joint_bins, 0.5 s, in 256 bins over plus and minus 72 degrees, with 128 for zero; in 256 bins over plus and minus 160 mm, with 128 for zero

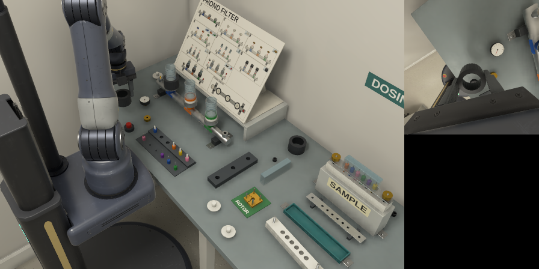R joints -54 23 109 0 47 -24, 266 277 901, 1 0 -100, 98 -21 1, 57. Torso joints 472. Base. Camera -233 -850 1892, 43 57 -70, 79 -61 -1

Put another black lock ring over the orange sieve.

161 119 113 128 151 6 115 128 128 128 128
